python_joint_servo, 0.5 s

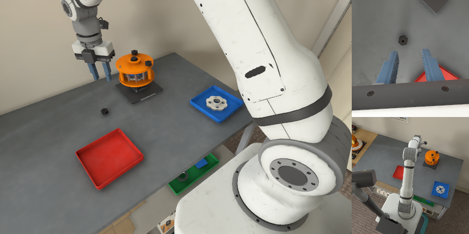R joints -13 38 86 0 55 59, 647 141 159, 0 0 -100, -72 -70 0, 36. Torso joints 481. Base. Camera 44 282 541, 55 -43 -72, -61 -80 0
arm.servo_j([-0.235, 0.669, 1.508, 0.000, 0.964, 1.031])
arm.gripper.move(0.036)
torso.move(0.481)
base.move(0.000, 0.000, 0.000)

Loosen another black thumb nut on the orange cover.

arm.servo_j([-0.071, 0.610, 1.547, 0.002, 0.984, 1.976])
